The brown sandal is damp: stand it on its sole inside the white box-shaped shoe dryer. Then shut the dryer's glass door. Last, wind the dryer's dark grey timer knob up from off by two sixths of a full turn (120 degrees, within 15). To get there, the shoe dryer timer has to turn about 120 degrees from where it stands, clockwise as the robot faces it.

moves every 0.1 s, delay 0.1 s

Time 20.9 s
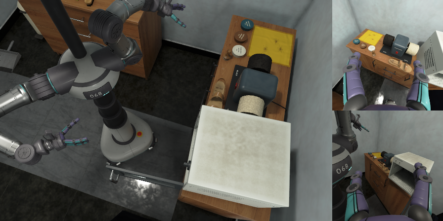C567 R429686312587507549549473417083t500450596i508549597m492549597e344678319 L519679430587550500502496400083t500550596i508451597m492451597e454643384

hold
L501500500
L503502501501499502500
L508505502502498505500e507499500
L513508503504497507500e512498501
L518511504505496509500e517498501
L524515504506494511500e522498501
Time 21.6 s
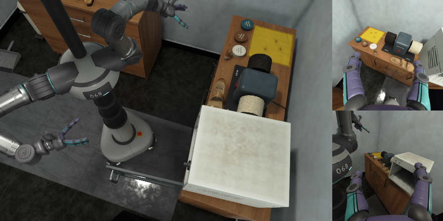C567 R429686312587507549549473417083t500450596i508549597m492549597e344678319 L522681430584555504505500400083t500550596i508451597m492451597e457642384

L529519503508493512500e527499501
L533522501509493512500e531500501
L537526497510494511500e534503502
L540531493510494509500e537505503
L542536488510495506500e539508504
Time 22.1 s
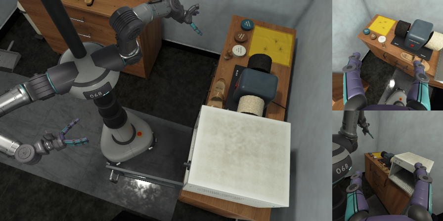C567 R429686312587507549549473417083t500450596i508549597m492549597e344678319 L538692431569569522514517402083t500550596i508451597m492451597e472642385

L543540481508496504500e540511505
L541543474505496501500
L538545467502496497500e538518507
L533546461499495495500e537520509
L528545457495494492500
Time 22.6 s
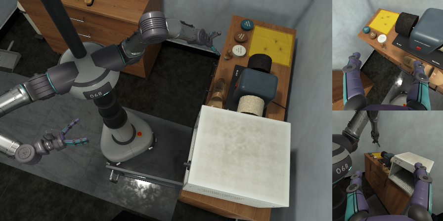C567 R429686312587507549549473417083t500450596i508549597m492549597e344678319 L560714420563569536522529407083t500550596i508451597m492451597e494649387

L521541456492492490500e533524512
L515535456489490489500e529526512
L509529458486487489500e526526513
L505522463484484488500e523526514
L503515470484482488500e519525514
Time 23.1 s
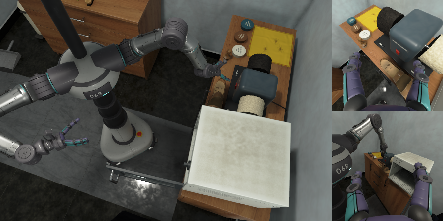C567 R429686312587507549549473417083t500450596i508549597m492549597e344678319 L570735397568564537541509409083t500550596i508451597m492451597e510662393

L501510477484480489500e516524514
L499505484485479491500e513522514
L498501490487480492500e510520513
L498500495489481494500e508518512
L498499498490482495500e506515510
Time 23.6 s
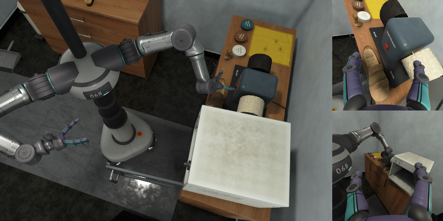C567 R429686312587507549549473417083t500450596i508549597m492549597e344678319 L570740385565563544569476432083t500550596i508451597m492451597e519675400

L498498501492485496500e505512508
L498498502495488497500e503509507
L499498502496492498500
L500499501498496499500
hold
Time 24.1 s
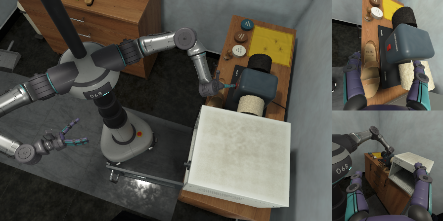C567 R429686312587507549549473417083t500450596i508549597m492549597e344678319 L569739386557565551582463456083t500550596i508451597m492451597e521680404

hold
R500501500 L499501500
R500506500e500506500 L499506500e500508502
R500514500e500515500 L500514500e500517502
R500521501e500522500 L500522500e500522500
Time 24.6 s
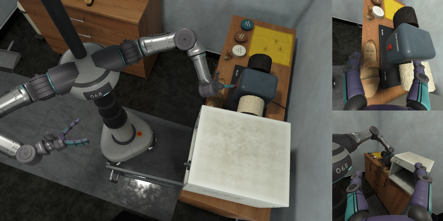C567 R429688312587507549549473417083t500450596i508549597m492549597e344679319 L569741386556565551582463457083t500550596i508451597m492451597e521682404

R500526500e499524500 L500526500e501524498
R499527500e500524499 L500526500e501524498
R500523500e500522500 L500523500e500522499
R500521501e500521500 L500521501e500522500
R500520501e500521500 L500520501e500521501
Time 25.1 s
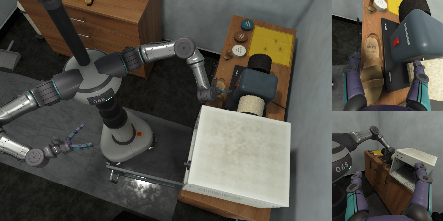C567 R429701312587507549549473417083t500450596i508549597m492549597e344691318 L569754386556565551582463457083t500550596i508451597m492451597e521694403

R500515500e500519501 L500515500e499519502
R500507500e500511501 L500507500e499511502
hold
hold
hold
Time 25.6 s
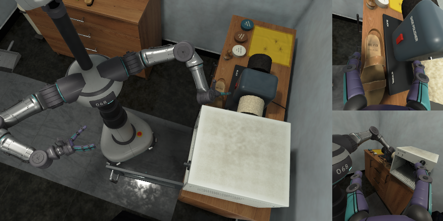C567 R429706312587507549549473417083t500450596i508549597m492549597e344699319 L569759386556565551582463457083t500550596i508451597m492451597e521701404

hold
L501510501503498498500t500499500i500501500m500501500
L502522502507496496500
L504533503510495495500
L505539504511495494500
L503537504508496496500
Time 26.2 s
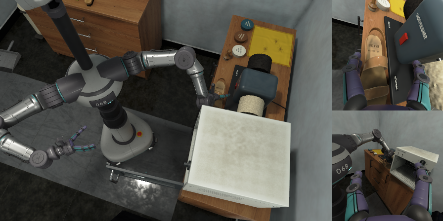C567 R429706312587507549549473417083t500450596i508549597m492549597e344699319 L570767387557557559582462457083t500549596i508452597m492452597e522706396

L501530503
L500522502
L500515501
L500508501
hold
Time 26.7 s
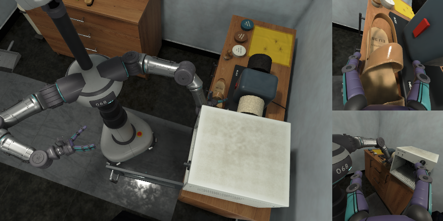C567 R429706312587507549549473417083t500450596i508549597m492549597e344699319 L571782388556551565583463458083t500549596i508452597m492452597e522718386

hold
L500500500
hold
Rt500502500i500499500m500499500 Lt500498500i500502500m500502500
Rt500505500i500495500m500495500 Lt500495500i500505500m500505500
Rt500508500i500492500m500492500 Lt500495500i500505500m500505500
Rt500510500i500490500m500490500 Lt500496500i500505500m500505500
Rt500510500i500489500m500489500 Lt500496500i500504500m500504500
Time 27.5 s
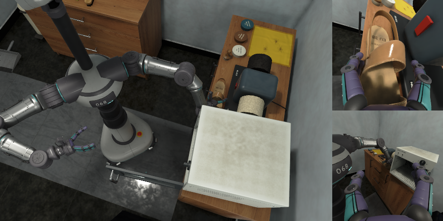C567 R429706312587507549549473417078t500455596i508544597m492544597e344699319 L571783388556551565583463458077t500545596i508456597m492456597e522718386

Rt500508500i500489500m500489500 Li500504500m500504500
Rt500507500i500489500m500489500 Lt500497500i500504500m500504500
Rt500505500i500489500m500489500 Lt500498500i500504500m500499500
Rt500505500i500489500m500489500 Lt500497500i500504500m500499500
Rt500506500i500490500m500490500 Lt500497500i500504500
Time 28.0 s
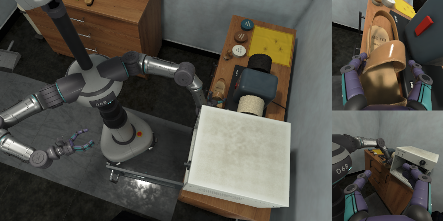C567 R429706312587507549549473417050t500467597i508528597m492528597e344699319 L571783388556551565583463458068t500540596i508462597m492459597e522718386

Rt500508500i500495500m500495500 Lt500497500i500505500
Rt500509500i500496500m500496500 Lt500497500i500499500
Li500499500
Rt500505499 Lt500498500
Ri500497499m500497499 Lt500498500
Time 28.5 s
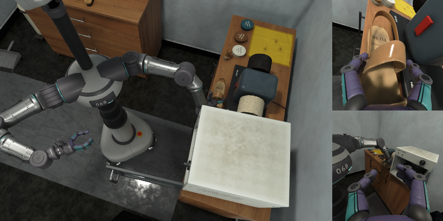C567 R429706312587507549549473417030t500477597i508519597m492519597e344699319 L571783388556551565583463458064t500536596i508463597m492458597e522718386

Rt500503500i500500499m500500499
hold
Rt500501500i500501500m500501500 Lt500499500
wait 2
Lt500499500
Lt500502500
Lt500497500i500505500m500506501
Lt500490500i500510501m500511502
Lt500485499i500514500m500514501
hold
R500500499 L500498500t500487499i500513500m500513501
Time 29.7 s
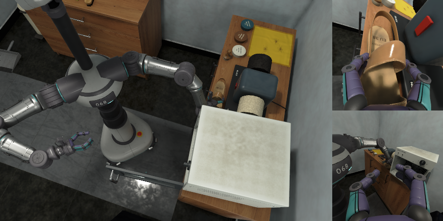C567 R429706312587507549549473417026t500481596i508518597m492518597e344699319 L571783388556551565583463458055t500531596i508466597m492462597e522718386

R503502494500502502500 L500488500501501499500t500487498m500512500
R506504489501504504500 L497478501501503499500t500487498i500512499m500512500
R510507483501506507500 L486474500501509500500t500488498i500513499
R513509478501508509500 L474476497500514500500t500487497i500513498m500511499
R515511474501509510500 L464483491500517500500t500485497i500515498m500513499
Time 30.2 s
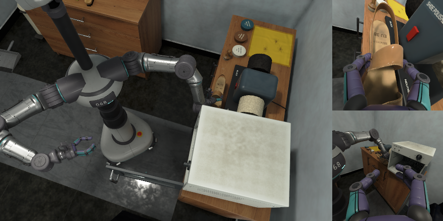C567 R433709306589513543545478414026t500481596i508518597m492518597e347697317 L567774388562550560578463450047t500527596i508470597m492467598e522711391

R516512473501510511500 L459491485500518500500
R516512472501510511500 L456496479500518500500t500485497i500516498m500513499
R517511473501510511500 L455499476500518500500
R517511473502510511500 L454501474500517501500t500484496i500516497m500513498
R517512473502510511500 L455501472500517501500
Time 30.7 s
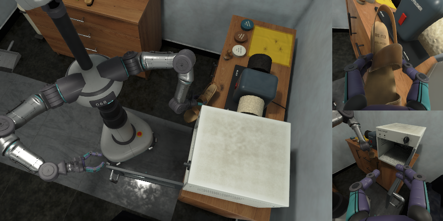C567 R441715291591531527532488406026t500481596i508518597m492518597e358691314 L545771378579550536557462427042t500525596i508473597m492470597e520702391

R516512474501510510500 L456501471500517500500
R516513475501510510500 L456501471500517500500
R517514476501510511500 L456500471500517500500
R518514477501510511500 L457499471500517500500
R518516478501510511500 L458499470500517500500e472501459
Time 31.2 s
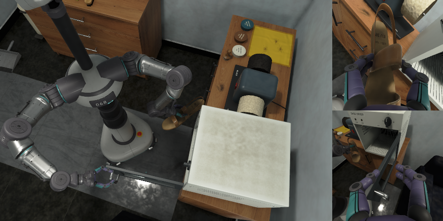C567 R450723277587548512517495401026t500481596i508518597m492518597e373688310 L521771362586550510532462413040t500524596i508474596m492471597e515704373

R518518481501510511500 L459498469500518501500e468498462
R519520485501510511500 L462498469500518501500e469498469
R520522490501510510500 L469498470500518500500e468494474
R520523494501509509500 L481497470500518500500e475491484
R518522497501508509500 L492497472500517500500
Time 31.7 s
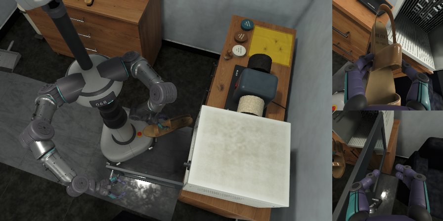C567 R460734268577564499499499400026t500481596i508518597m492518597e391690309 L502770345584550481502463407039t500523595i508474596m492471597e498703355

R514517500501506507500 L501498479500513500500
R510512501500504504500 L505498487500509500500
R505506501500502502500 L504499494
hold
hold
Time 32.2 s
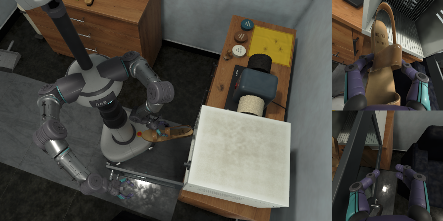C567 R466741268570571494491500400026t500481596i508518597m492518597e400693310 L502770337580550467486463408039t500523595i508474596m492471597e496700354

hold
hold
L508497495500504500500
L518494488500507501500
L530494483500508501500
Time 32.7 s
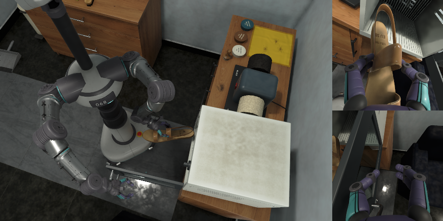C567 R466741268571571494491500400026t500481596i508518597m492518597e401693310 L505769335579550464482463409039t500523595i508474596m492471597e496700355

L539496480500508500500
L544498480500506500500
L546498481
L547499482
R499500500 L548500482
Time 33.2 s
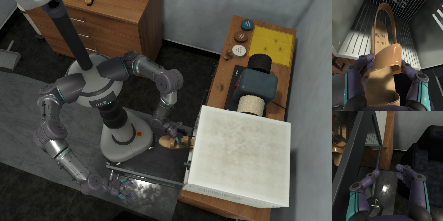C567 R466740268571571494491500400026t500481596i508518597m492518597e400693310 L526768324575551457474463411039t500523595i508474596m492471597e505696364

L548501483
L547503484
L547505485
L547506485
L544505487
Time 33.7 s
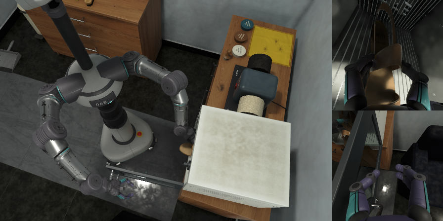C567 R466741268570571494491500400026t500481596i508518597m492518597e400693310 L552770315575551457474463411039t500523595i508474596m492471597e509703366

L539503489
L527504493
L515507496
L508509498
L504511499
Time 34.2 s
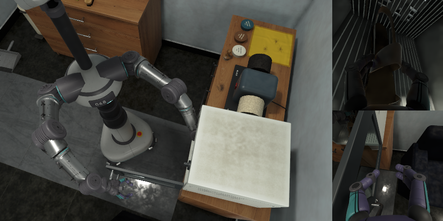C567 R465740268571571494491500400026t500481596i508518597m492518597e400693310 L567773311575551457474463411039t500523595i508474596m492471597e510715363

hold
L499501500
hold
hold
L500500500t500487497i500513498
hold
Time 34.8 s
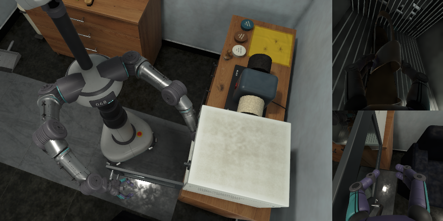C567 R466741268571571494491500400026t500481596i508518597m492518597e400693310 L568775310575551457474463411038t500523595i508474596m492472597e510718363

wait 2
R500500500500501500500 Lt500489498i500511498m500508499
L499501500500501499500t500495500i500505500m500504500
Lt500500499i500499500m500499500
Lt500500499
Lt500499500
L500500500t500499500i500500499m500499500
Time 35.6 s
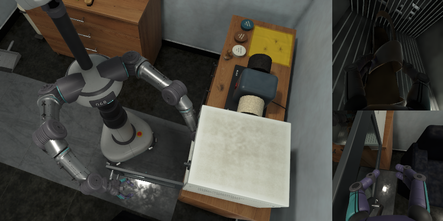C567 R466741268570571493490500400026t500481596i508518597m492518597e400693311 L568775310575550456473463411044t500526595i508472597m492470597e510718363

Lt500500501i500499500m500498500
L498499501t500505500i500495500m500495500
L490495502500499496500t500510500i500490500m500491500
L478490503499499492500t500514499i500488500m500489500
L464487504499500492500t500515499i500489500m500489500
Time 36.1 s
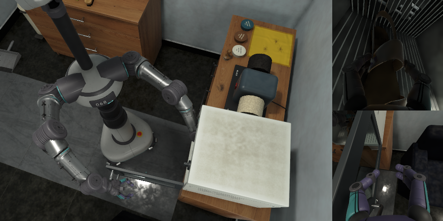C567 R466741268570571493490500400026t500481596i508518597m492518597e400693311 L566775311576549457473463411055t500532596i508467597m492465597e510716363

L453486505499501494500t500511500i500490500m500490500
L448488506t500507500i500492500m500493500
L446491507500500501500i500496500
L446493508501500503500m500500501
R500499502 L449495513502500504500m500502500
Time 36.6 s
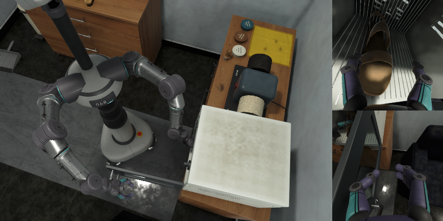C567 R466741268570571493490500400026t500481596i508518597m492518597e400693311 L542768314579542456470464412083t500548596i508452597m492451597e507703363

R502499512500500499500 L459502526505500504500
R504499524500500498500 L471509540509501504500
R509499535500500496500 L484512548511502504500
R515499540499500493500 L494511552511502504500e509493514
R521500541499500492500 L504508553511502504500
